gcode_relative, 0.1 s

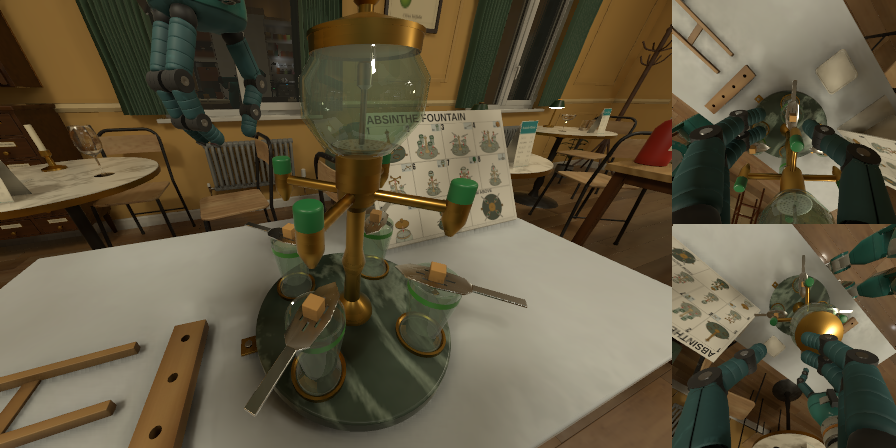R 482 -67 442, 1 0 -100, -91 41 -1, 37, tips 0 -28 145, 12 27 146, -12 27 146. L 474 130 268, 0 0 -100, 90 -43 0, 40, tips 0 29 145, 12 -28 147, -12 -28 147. Base. Head 1 30. Camera 198 2 300, 87 2 -50, 2 -100 0

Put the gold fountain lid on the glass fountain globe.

T1 G91 G1 X1.8 Y-12.7 Z0.9 A0.0 B0.0 C0.0 S69.5
T1 M100 (thumb) 0.0 -1.2 0.0
T1 M100 (index) 0.0 1.1 0.1
T1 M100 (middle) 0.0 1.1 0.0
T2 G91 G1 X-5.1 Y12.2 Z5.3 A0.0 B0.0 C0.0 S69.4
